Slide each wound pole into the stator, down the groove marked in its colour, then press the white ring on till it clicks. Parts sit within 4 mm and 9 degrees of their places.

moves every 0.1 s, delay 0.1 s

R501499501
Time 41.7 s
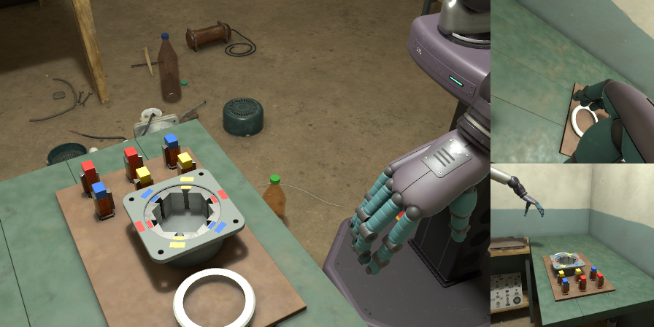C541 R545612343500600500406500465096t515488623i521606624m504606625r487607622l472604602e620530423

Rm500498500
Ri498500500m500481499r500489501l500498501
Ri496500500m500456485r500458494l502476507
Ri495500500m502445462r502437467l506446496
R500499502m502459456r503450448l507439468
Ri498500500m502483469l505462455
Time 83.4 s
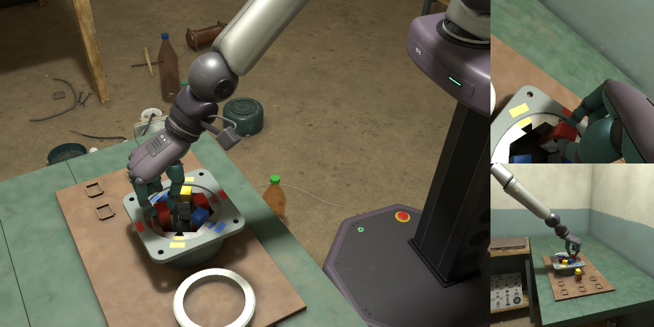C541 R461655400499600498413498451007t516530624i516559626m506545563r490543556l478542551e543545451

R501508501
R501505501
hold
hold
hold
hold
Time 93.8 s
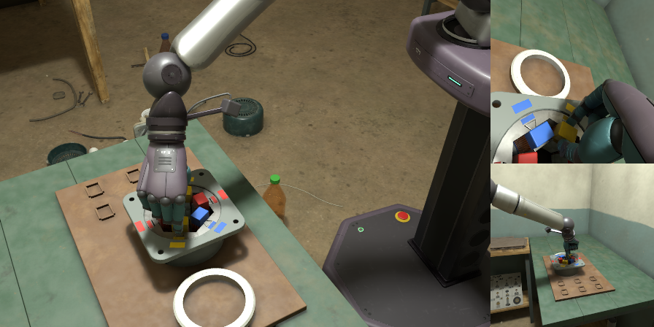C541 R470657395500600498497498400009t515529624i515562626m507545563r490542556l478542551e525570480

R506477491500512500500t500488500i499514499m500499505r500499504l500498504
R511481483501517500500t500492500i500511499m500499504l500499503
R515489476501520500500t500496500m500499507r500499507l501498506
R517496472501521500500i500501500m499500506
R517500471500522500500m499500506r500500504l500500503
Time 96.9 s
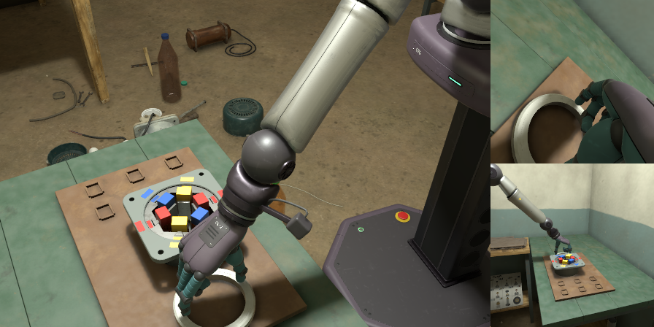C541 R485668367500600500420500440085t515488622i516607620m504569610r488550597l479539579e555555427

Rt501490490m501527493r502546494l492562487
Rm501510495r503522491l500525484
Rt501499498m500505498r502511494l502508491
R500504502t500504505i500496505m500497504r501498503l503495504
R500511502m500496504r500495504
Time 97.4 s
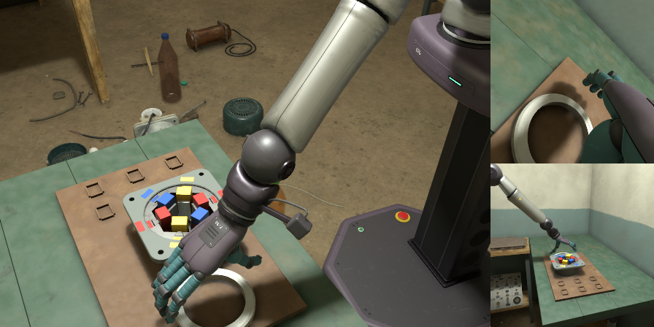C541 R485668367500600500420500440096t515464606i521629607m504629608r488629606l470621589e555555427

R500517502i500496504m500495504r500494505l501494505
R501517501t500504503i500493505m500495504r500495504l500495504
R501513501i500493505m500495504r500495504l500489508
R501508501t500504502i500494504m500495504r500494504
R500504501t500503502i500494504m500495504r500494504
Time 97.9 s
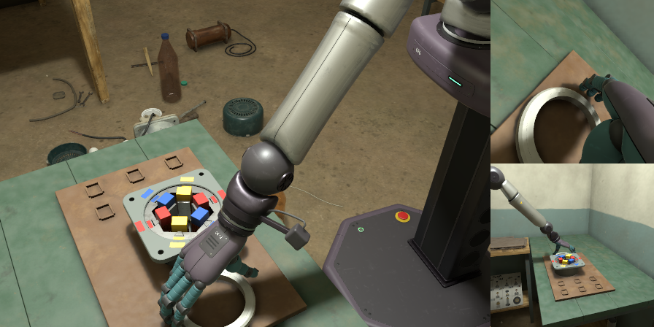C541 R485674368500600500420500440096t515470613i521621615m504622615r488621613l472607600e553559426

Rt500503502i500495504m500495504r500495503l500496502
Ri500500499m500495504r500495503l500496502
Rt500499499i500501498m500494503r500495503l500495502
Rt500498499i500499500m500499500r500496503
Rt500507503i500493504m500497500l499512494
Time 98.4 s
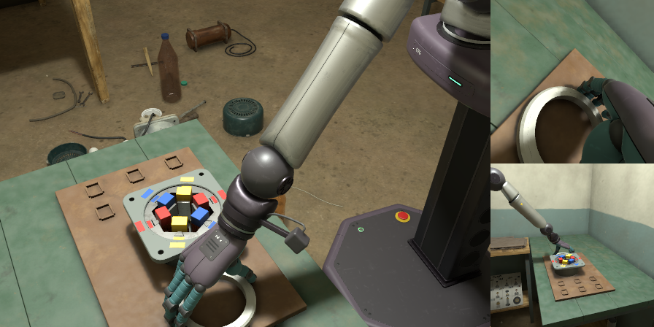C541 R485675368500600500420500440096t515473615i521617617m504616621r488612618l473595607e553560426

Rt500516507i500489506m500496500
Rt500520507i500488505m500493501
R501497501t500517506i499487505m500492502r500496501
R501494500t498514504i499485505m500490502r500494502
R501484500t497513504r500493502
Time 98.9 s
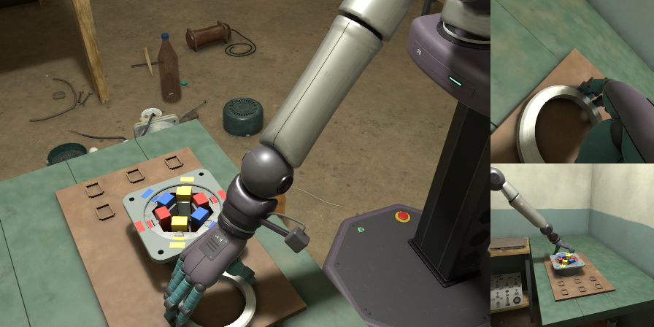C541 R485675368501600500420501440096t517478618i521617618m504616620r488612620l472605602e553560426

R501469499t495513504
R500454502
R499444506
R494448519
R487463536
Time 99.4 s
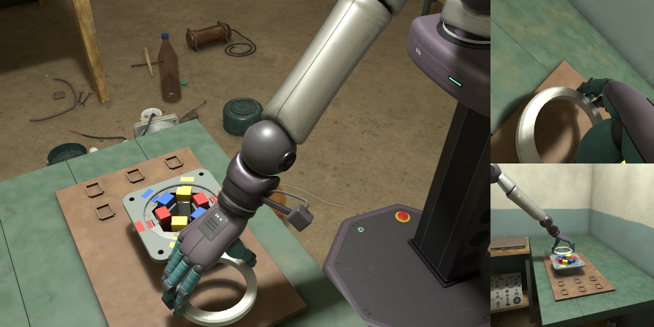C541 R485661368500600500420500440096t516476617i521615618m503615620r487610620l472606601e556550429

R480481552
R476492560t497514504i500487505m501491502r501495501
R476497561
R477499560
R480502553t496513504i499487505
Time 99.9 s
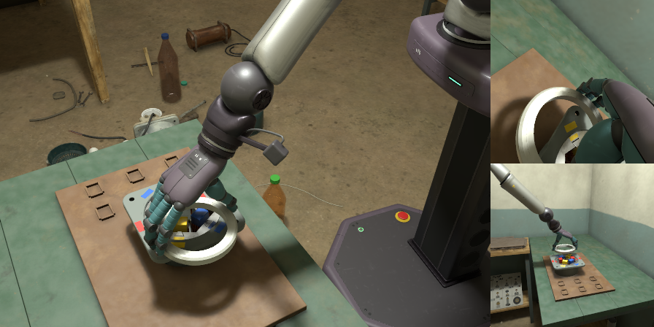C541 R476651389500600500420500440096t516476617i522616619m504615620r488610620l472606601e549540447

R485506541
R491507526
R496505512t496512503
hold
hold
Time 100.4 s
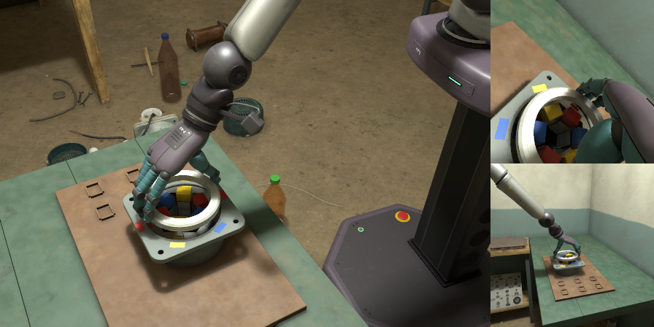C541 R470654405500600500420500440096t515476617i522616619m504615620r488610620l472606601e542541461

hold
R500501501497500498500t497510503m501490502r501494502
R500502501495500496500
R499506502
R500507501
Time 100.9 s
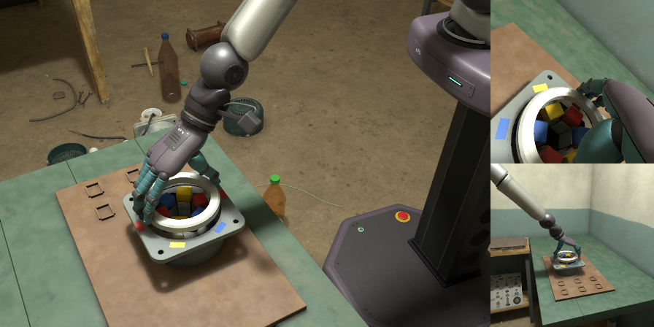C541 R470655405503600497420500440096t515477617i522616619m504615620r488610620l472606601e541542464

R501509500
R501508500
R501505501
R500503501
R501502501t497510503i498487504m501489503r501493502
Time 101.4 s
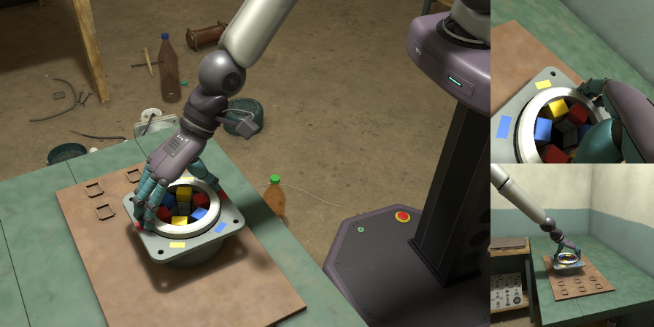C541 R470658405504600496420500440096t515477617i522616619m504615620r488610620l472606601e538545465

R501501501
hold
hold
Rt499505502i499494502m501495501r500497501l500501500
R501500501500500499500t499500500i500500501m499500500r500501500
R501498501t497498499i500502499m500502499r500502499l500502499
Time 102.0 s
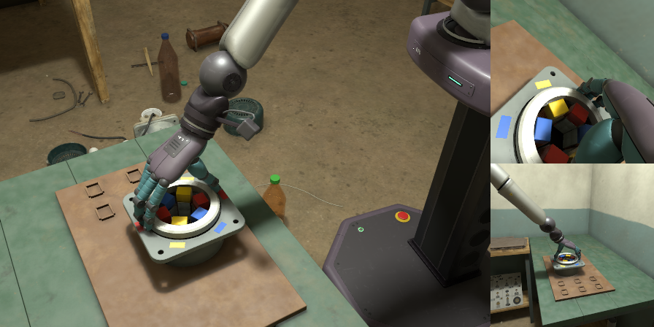C541 R470659405503600495420500440096t516476617i521616618m504615620r488610620l472606601e538546465

R501495501t504496497i500504497m500504497r500504497l500504497
R501490500t502492494i500507493m500508493r500510492l500511491
R501487500t497495495i500506495m500507495
R502486500501500501500t497498498i500503498m500504497r500509494
R502488500t499501500l499505495
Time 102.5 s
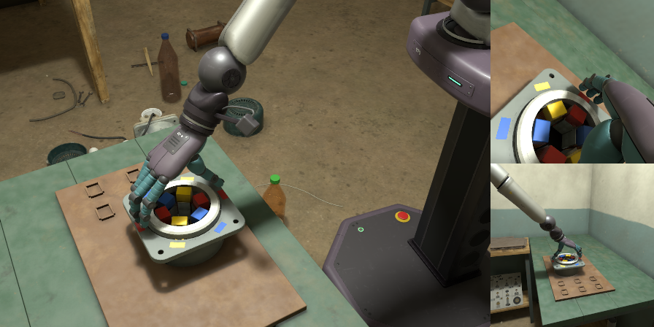C541 R470656405504600495420500440096t517468612i521623613m504623614r488620613l472615594e539544466

R502493500501500501500
Rt500501501
hold
hold
R501499501501500501500t500506504i500487509m500488508r500488508l500488510
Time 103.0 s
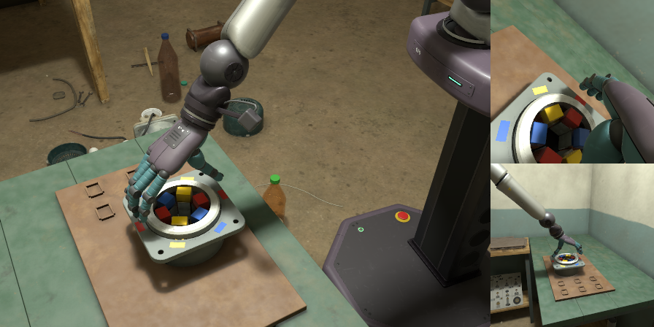C541 R470654404503600497420500440096t515470613i521623613m504624614r487624610l471618591e541542464

R501499500503500502500t500512507
R502499499503500503500i500485509m500488508r500487508l500489509
Rt500507504i500491504m500490505r500490505l501494504
R502499500501500501500t501504502i500494503m500495503r500496503
Rt501505503m500495502r500496502
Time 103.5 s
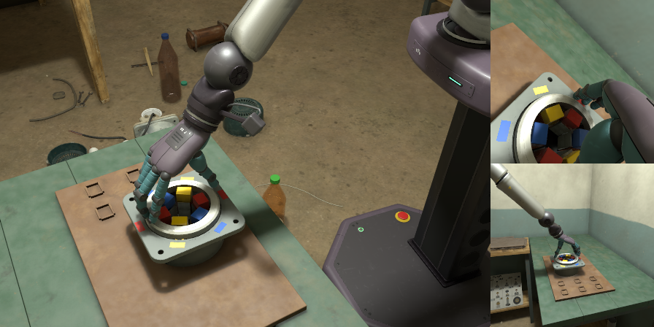C541 R470654404500600500420500440096t515482620i521606624m504608624r488608621l472604602e543541461

Rt500505503
R501500501t500505502r500498500
R501501501t500505501i500499500m500499500
R501503501t500511503i500495502m500497500
R501504501t500501501i499500500m500501500
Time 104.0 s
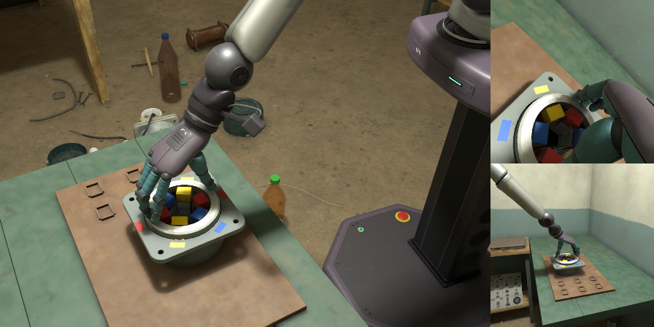C541 R471654404500600500420500440096t515489623i521604625m504604625r488605622l472603603e543541460

R501505501i500501500m500501500
R502507501
R501509501t500497499i500501500m500502500
R502511501
R502513501t500498499
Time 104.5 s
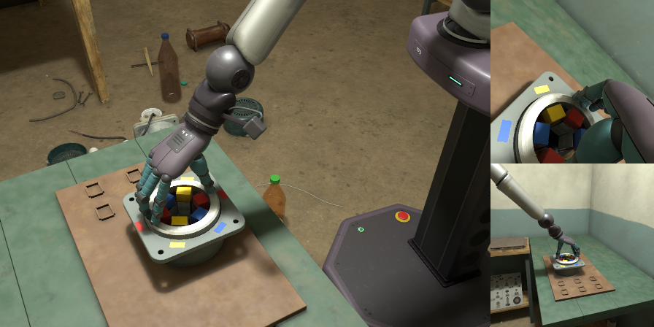C541 R470655404499600499420499440096t515489623i521604625m504603625r488605622l472603603e543542460

R502515502m500503501
R503517502m500504501
R503518502m500505501
R503520502m500506502
Rt500502501m499507502
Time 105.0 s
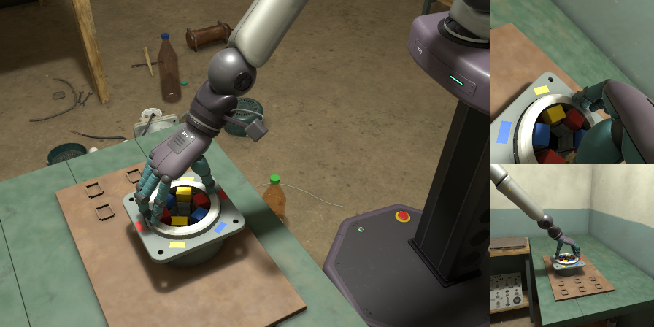C541 R470655403497600498420496440096t515487622i521603625m504602624r488605622l472603603e542542460

R499501500500500500500
Rt501503501m499509501
Rt501503500m499509500
Rt501505501m500499499
Rt500507502m501496500
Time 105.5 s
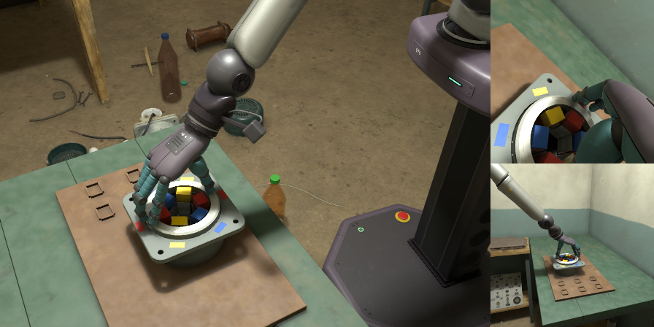C541 R469655403497600499420497440096t515485622i521603625m503610626r488605622l472603603e542542459

Rt500507502
R501500501t500504501i500507497m500505497r500507497l500506496
R501489501t500492495i500519489m500514490r500519489l500513490
R501476501500500500500t502482484i500525483m500522484r500521486l497520481
R506459504t498481483
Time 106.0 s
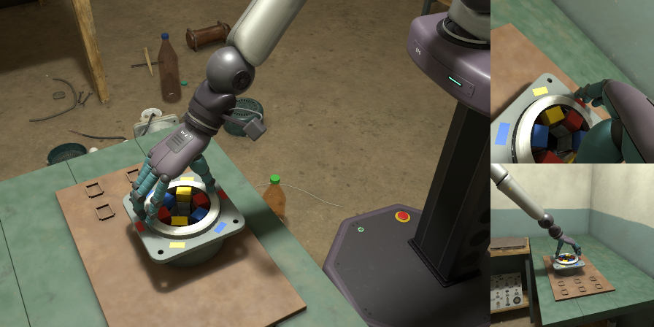C541 R470653403497600499420497440096t515482620i521615620m504616619r488618615l473612597e543541460

R515449509500500499500t499487490i500510491m500511492r500509492
R526447515500500498500t508488493l499504496
R533452520l499503496
R534462520501500498500t503497497
R529473517
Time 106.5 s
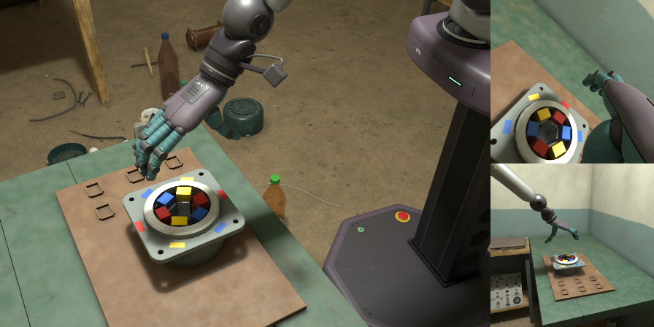C541 R479633408499600499420498440096t515465608i521629607m504631608r488631604l470624584e554527466

R519484511
hold
hold
hold
hold
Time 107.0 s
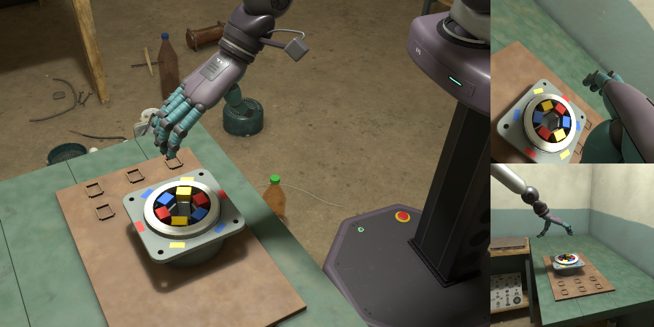C541 R485627412500600500420500440096t515463606i521629607m504631608r488631604l469625583e562520470

hold
hold
hold
hold
hold
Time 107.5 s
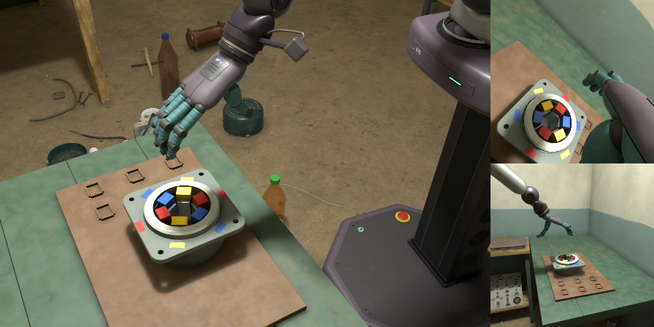C541 R485627412500600500420500440096t515463606i521629607m504631608r488631604l469625583e562520470

hold
hold
hold
hold
hold
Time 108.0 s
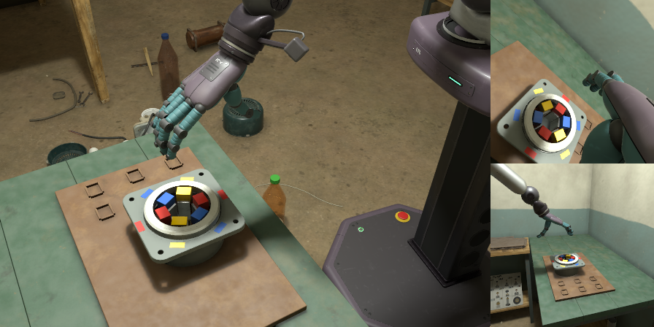C541 R485627412500600500420500440096t515463606i521629607m504631608r488631604l469625583e562520470

done
